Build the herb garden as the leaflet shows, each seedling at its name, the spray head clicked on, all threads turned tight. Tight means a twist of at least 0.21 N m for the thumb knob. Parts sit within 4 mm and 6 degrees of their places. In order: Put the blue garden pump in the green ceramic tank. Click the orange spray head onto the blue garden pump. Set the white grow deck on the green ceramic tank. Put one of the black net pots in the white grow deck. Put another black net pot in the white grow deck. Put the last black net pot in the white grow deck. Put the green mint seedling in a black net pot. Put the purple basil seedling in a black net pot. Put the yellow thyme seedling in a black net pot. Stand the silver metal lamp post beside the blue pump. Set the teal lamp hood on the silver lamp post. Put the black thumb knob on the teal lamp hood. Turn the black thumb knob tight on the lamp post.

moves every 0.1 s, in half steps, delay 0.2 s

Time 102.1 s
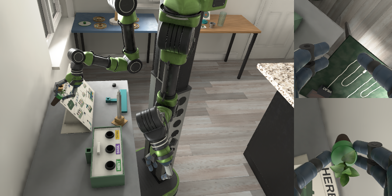C540 R399706486438567459424435507027t500477645i512522646m488522646e492686549 L524694369500600501566500425038t500529645i512473646m488473646e536688449

R603500371487488460500
R607498373493486459500
R610498376500488461500
R617498382505488461500
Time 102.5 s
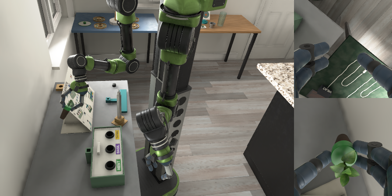C540 R416706464456574448411455511027t500477645i512522646m488522646e486687549 L524694369500600501566500425038t500529645i512473646m488473646e536688449

R623498386512490462500
R628500393517492464500
R632504397523492466500
R633518404529494470500
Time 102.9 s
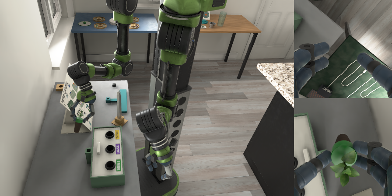C540 R435706444476583449403475504027t500477645i512522646m488522646e477688541 L524694369500600501566500425038t500529645i512473646m488473646e536688449

R631538411532496473500
R618570421538498477500
R601600432542498482500
R574628450551498487500
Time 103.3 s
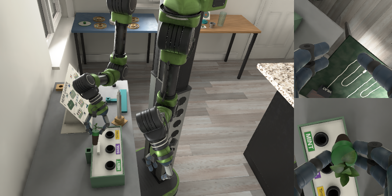C540 R457711428492593464400491499027t500477645i512522646m488522646e472686526 L524694369500600501566500425038t500529645i512473646m488473646e536688449

R550640465553500492500
R527622482543500494500
R513590494527500497500
R505548502
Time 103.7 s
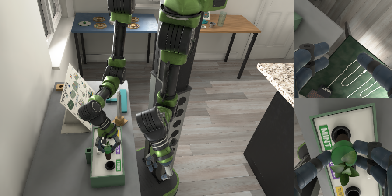C540 R470732420499600492400499497027t500477645i512522646m488522646e471682510 L524694369500600501566500425038t500529645i512473646m488473646e536688449

hold
R502504504
hold
hold
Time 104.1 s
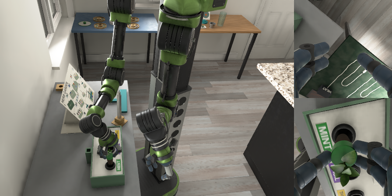C540 R470741419500600501400500497027t500477645i512522646m488522646e470679503 L524694369500600501566500425038t500529645i512473646m488473646e536688449

hold
hold
Rt500509498i500491497
R500498504
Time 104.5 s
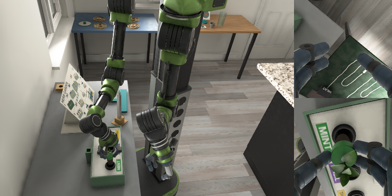C540 R471741419500600500400500497027t500477645i512522646m488522646e470679503 L524694369500600501566501425038t500529645i512473646m488473646e536688449

R498500505
hold
hold
R501498502
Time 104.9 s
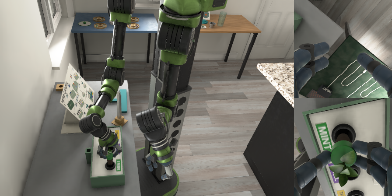C540 R470741419500600500400500497027t500477645i512521646m488521646e470679503 L524694369500600501566500425038t500529645i512473646m488473646e536688449

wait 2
R502520504
R502542506
R502568506
R502578504
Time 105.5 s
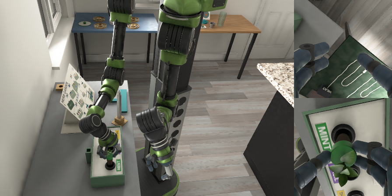C540 R470741419500600500400500497027t500477645i512521646m488521646e470679503 L524694369500600501566500425038t500529645i512473646m488473646e536688449

R501568502
R501550502
R502526504
hold
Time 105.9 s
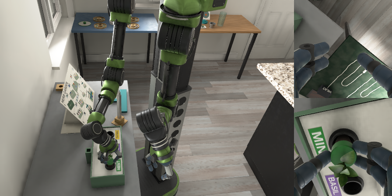C540 R470754420500600501400500497027t500477645i512521646m488521646e469678501 L524694369500600501566500425038t500529645i512473646m488473646e536688449

hold
hold
hold
Rt500508498i500494498m500494498
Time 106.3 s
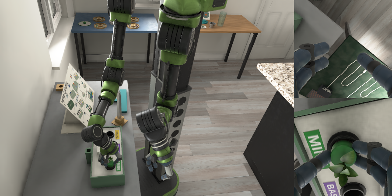C540 R471757420500600500400500497027t500477645i512521646m488521646e469678501 L524694369500600501566500425038t500529645i512473646m488473646e536688449

Rt500503499i500498499m500498499
Rt500499500i500501500m500501500
Rt500498500i500502500m500502500
Rt500497500i500503500m500503500
Rt500496500i500504500m500504500
Rt500490500i500511500m500511500
hold
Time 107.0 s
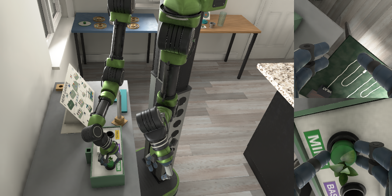C540 R471757420500600500400500497033t500474645i512524646m488524646e469678501 L524694369500600501566500425038t500529645i512473646m488473646e536688449

hold
hold
R501498502
R501494502
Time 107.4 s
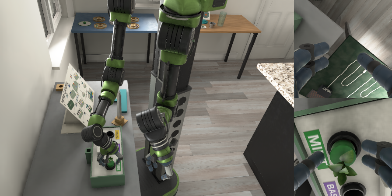C540 R471757420500600500400500497053t500465645i512534646m488534646e469678501 L524694369500600501566500425038t500529645i512473646m488473646e536688449

R499486503
R499462503
R498434505501502502500
R487406525501514502500
R471394554500530500500
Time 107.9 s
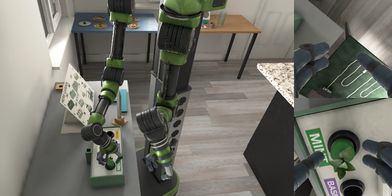C540 R470754420500600500400500497053t500465645i512534646m488535646e469678501 L524694369500600501566500425038t500529645i512473646m488473646e536688449

R450406591500546500500
R433426618500554500500
R423450635500558500500
R419464641502560499500
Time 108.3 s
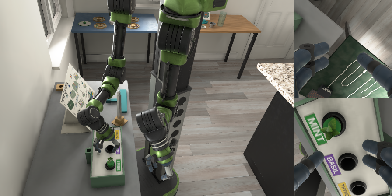C540 R465737429500600500401500515053t500465645i512534646m488535646e470683512 L524694369500600501566501425038t500529645i512473646m488473646e536688449

R418470644502560499500
R420472643503560501500
R420474643501560502500
R420474643501560502500
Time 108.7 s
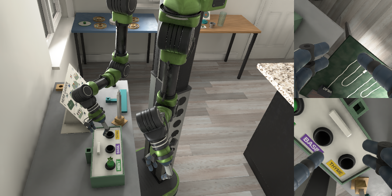C540 R451731452501600500412501547053t500465645i512534646m488535646e474687534 L524694369500600501566501425038t500529645i512473646m488473646e536688449

R418474644503560501500
R418474642503560501500
R418474642503560501500
R419474641503560501500
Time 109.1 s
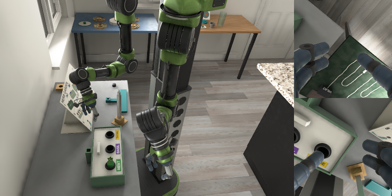C540 R438726476501600500433501574053t500465645i512534646m488535646e484687548 L524694369500600501566501425038t500529645i512473646m488473646e536688449

R420474643503560501500
R419474641503560503500
R418474644503560503500
R418474642503560501500
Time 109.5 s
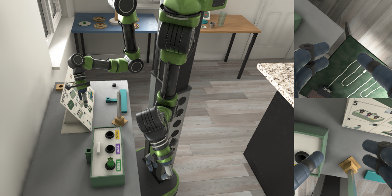C540 R422721502501600499467501594053t500465645i512534646m488535646e495686548 L524694369500600501566500425038t500529645i512473646m488473646e536688449

R417474645503560501500
R418474644503560501500
R417472645503560501500
R418474644503560501500
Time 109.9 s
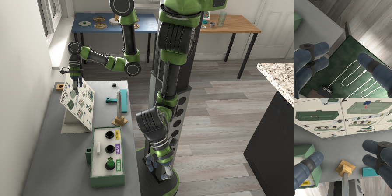C540 R410717523501600499497501600053t500465645i512534646m488535646e493686542 L524694369500600501566500425038t500529645i512473646m488473646e536688449

R418474644503560501500
R418474644503560501500
R418472644503560501500
R418472644503560501500
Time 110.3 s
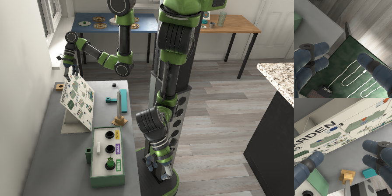C540 R396713547500600500531500595053t500465645i512534646m488535646e481688541 L524694369500600501566500425038t500529645i512473646m488473646e536688449

R418472642503560501500
R418472642503560501500
R418472642502560499500
R421472641502558499500
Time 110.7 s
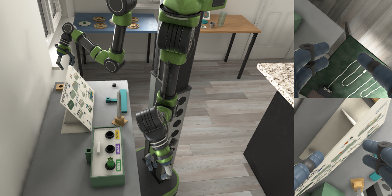C540 R382708571501600500562500579053t500465645i512534646m488535646e465687548 L524694369500600501566500425038t500529645i512473646m488473646e536688449

R434476620501548502500
R450480591501538502500
R473488553
R489492524503512501500
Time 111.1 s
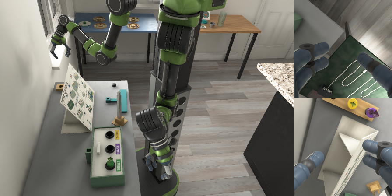C540 R369704594501600499584499554053t500465645i512534646m488535646e449681560 L524694369500600501566500425038t500529645i512473646m488473646e536688449

hold
hold
R502498499
hold
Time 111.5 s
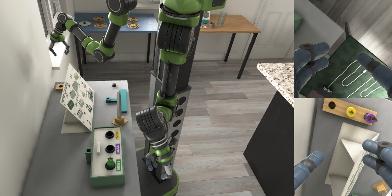C540 R367703597501600500587499549053t500465645i512534646m488535646e448680562 L524694369500600501566500425038t500529645i512473646m488473646e536688449

hold
hold
hold
R504500498
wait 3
